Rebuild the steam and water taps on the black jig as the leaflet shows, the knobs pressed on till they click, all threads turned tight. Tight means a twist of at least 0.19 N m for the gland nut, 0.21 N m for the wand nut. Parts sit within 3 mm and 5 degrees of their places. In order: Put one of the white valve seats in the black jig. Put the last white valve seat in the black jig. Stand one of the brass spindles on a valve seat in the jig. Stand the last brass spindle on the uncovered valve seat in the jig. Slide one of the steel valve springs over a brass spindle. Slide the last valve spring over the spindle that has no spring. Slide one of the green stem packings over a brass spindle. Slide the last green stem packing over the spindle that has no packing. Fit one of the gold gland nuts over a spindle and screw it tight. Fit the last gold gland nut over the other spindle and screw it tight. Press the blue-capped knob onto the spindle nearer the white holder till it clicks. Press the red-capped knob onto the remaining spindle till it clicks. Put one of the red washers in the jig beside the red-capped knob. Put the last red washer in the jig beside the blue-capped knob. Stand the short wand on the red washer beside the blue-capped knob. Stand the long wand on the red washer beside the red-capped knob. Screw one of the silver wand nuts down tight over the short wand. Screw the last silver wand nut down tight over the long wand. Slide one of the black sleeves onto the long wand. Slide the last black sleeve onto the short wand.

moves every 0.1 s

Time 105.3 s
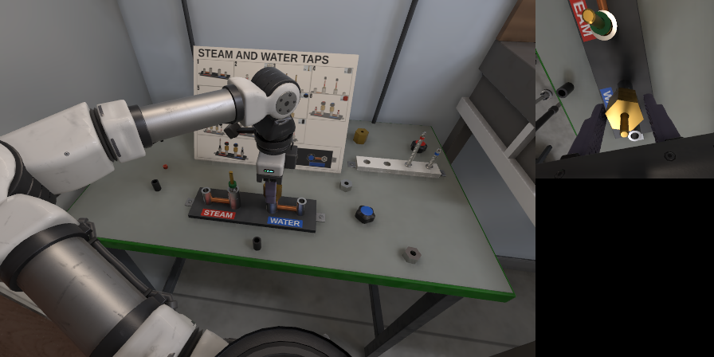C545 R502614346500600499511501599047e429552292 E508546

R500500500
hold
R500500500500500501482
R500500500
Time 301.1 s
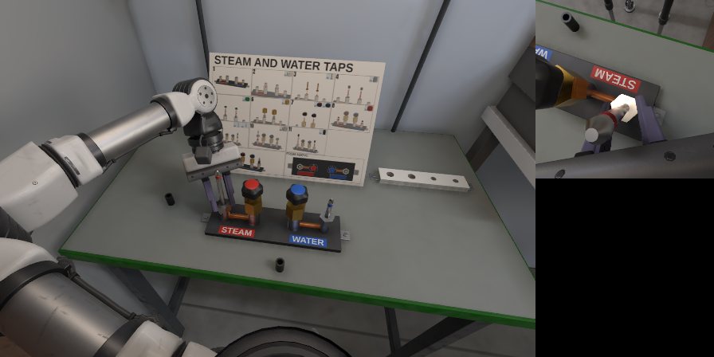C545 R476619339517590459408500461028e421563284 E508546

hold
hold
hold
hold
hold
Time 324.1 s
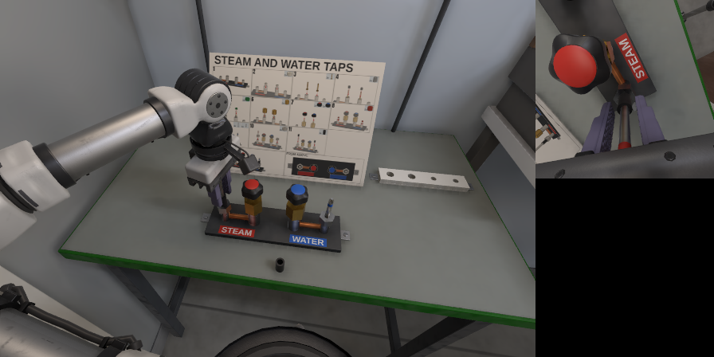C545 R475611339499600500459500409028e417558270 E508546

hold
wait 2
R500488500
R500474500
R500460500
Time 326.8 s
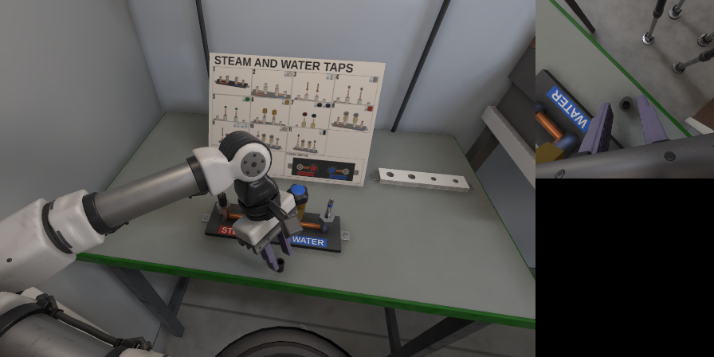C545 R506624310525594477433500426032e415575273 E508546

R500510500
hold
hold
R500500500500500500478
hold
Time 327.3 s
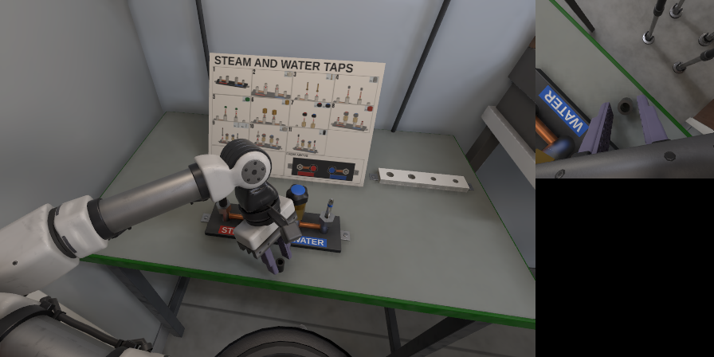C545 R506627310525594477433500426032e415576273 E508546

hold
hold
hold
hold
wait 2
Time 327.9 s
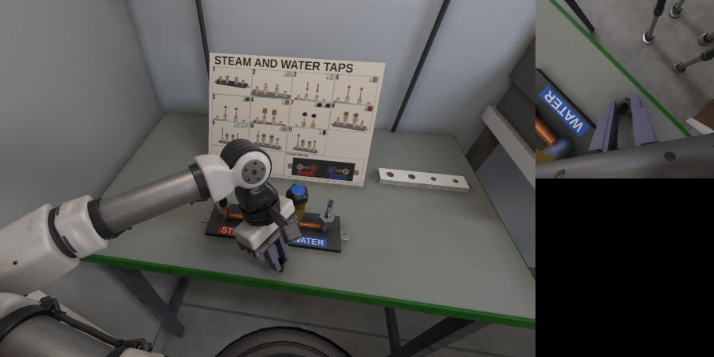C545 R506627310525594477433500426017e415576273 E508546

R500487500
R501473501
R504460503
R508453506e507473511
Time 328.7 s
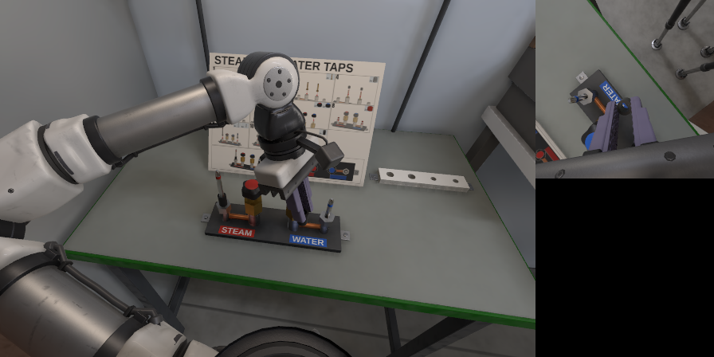C545 R517595319528594480444499417017e423557284 E508546

R539477532500485499500
R537487532501485500500e526484532
R526502522501490500500e516505528
R513514511e506514517
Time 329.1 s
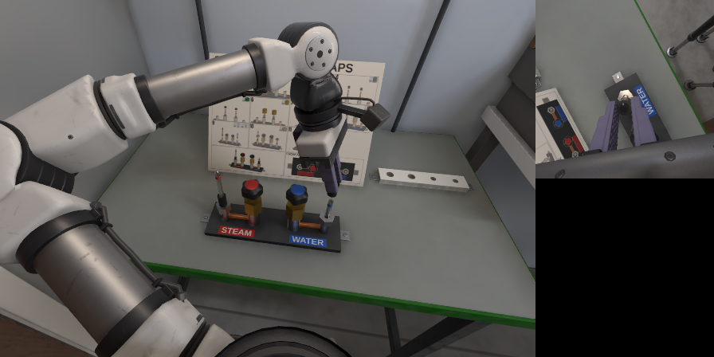C545 R530593330530594485459499409017e432551297 E508546

R504513504
hold
hold
hold
R500505500
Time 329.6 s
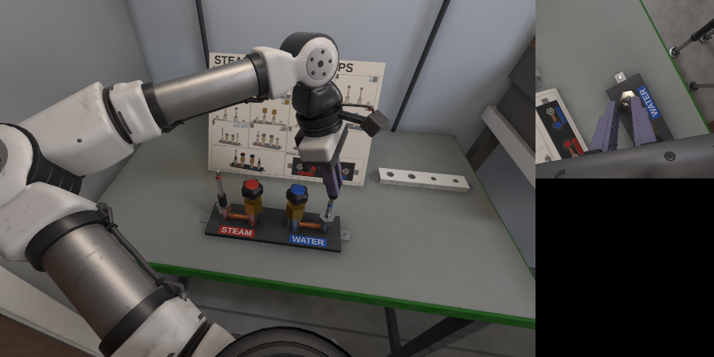C545 R531595331531594486459500409017e433553298 E508546

R500510500
R500512500
R500513500
R500519500
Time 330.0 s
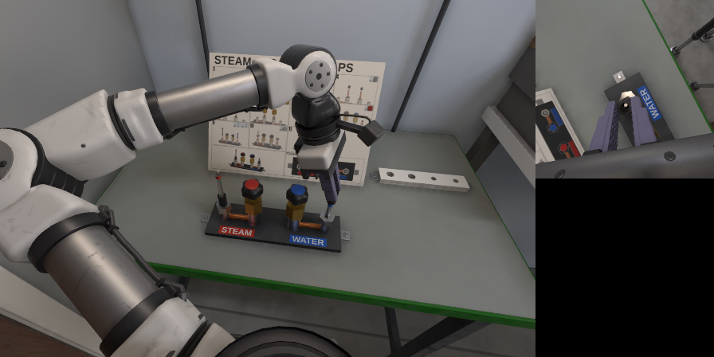C545 R531599331531594486459500409017e432555299 E508546

R500526500
R500526500
R500522500500500500511
R500512500
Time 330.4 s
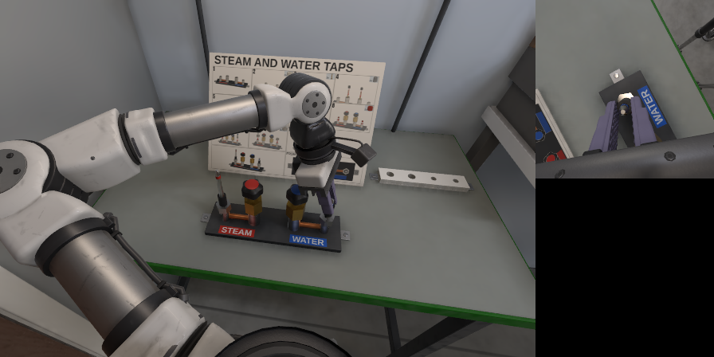C545 R531610331531594485459499409017e431560299 E508546

R500504500
hold
hold
hold
R500489500
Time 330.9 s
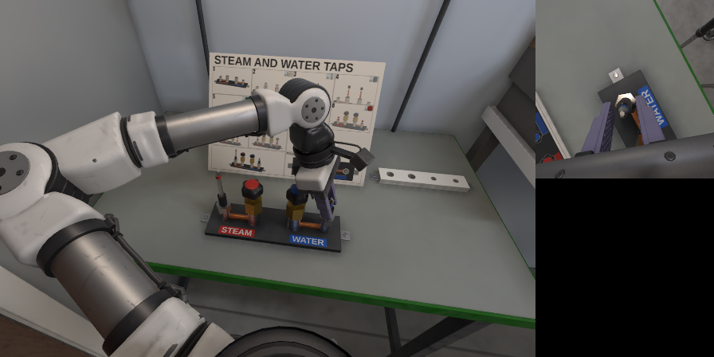C545 R531611331531594486459499409028e431560300 E508546

R500477500
R501464499
R502457496500500500540
R506454489500500500540
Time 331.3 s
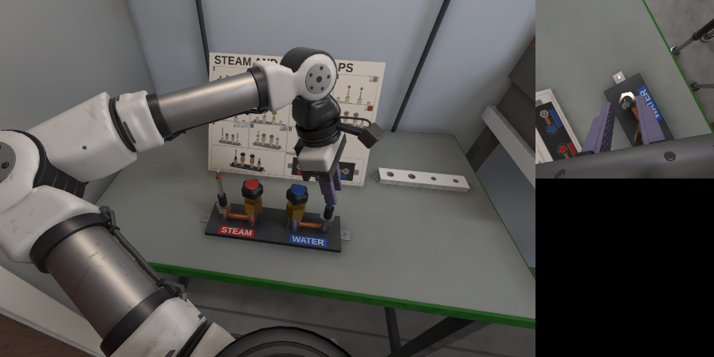C545 R531597330531594486459500409028e433554299 E508546

R511455483500500500540e508474496
R514459478500500500538e510484503
R515464476e510494509
R512473480
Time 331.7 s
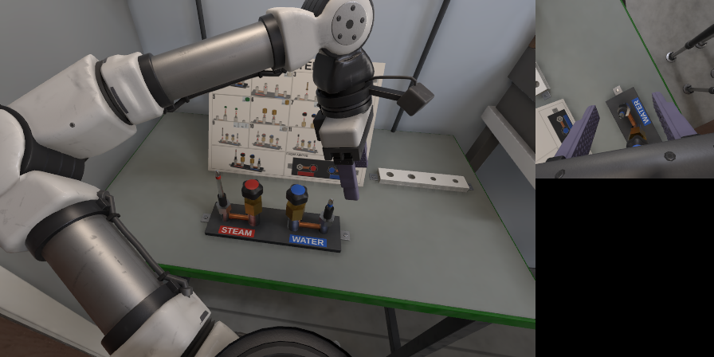C545 R537579321530594486459500409068e436548300 E508546

R509482486
R505491492
hold
hold
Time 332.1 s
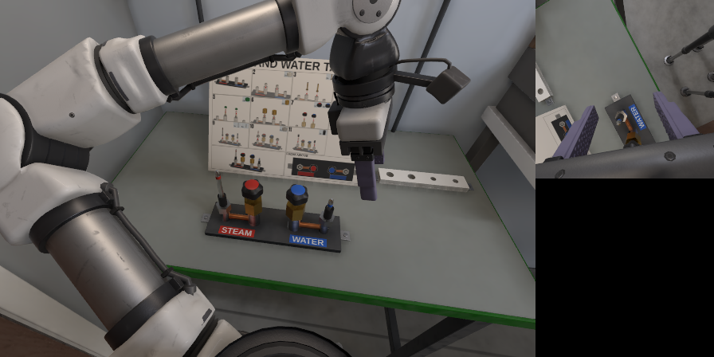C545 R539574317530594486459500409070e438545300 E508546

hold
hold
hold
hold
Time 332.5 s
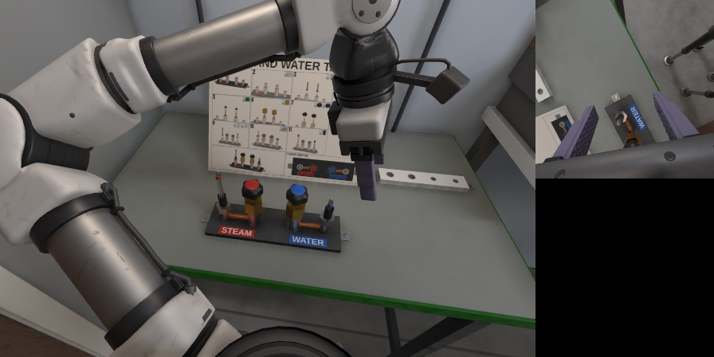C545 R539574317531594486459500409070e438545300 E508546

hold
hold
hold
hold
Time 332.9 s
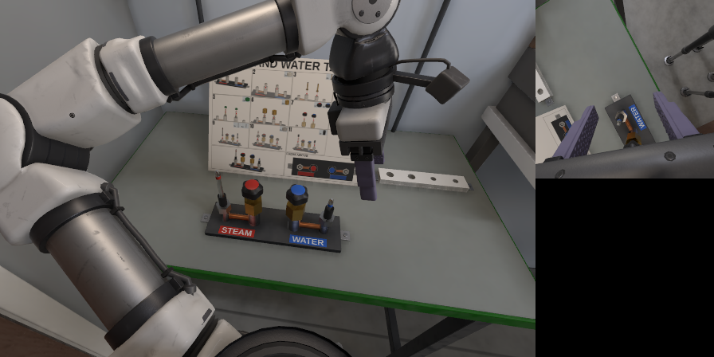C545 R539574317531594486459500409070e438545300 E508546

done
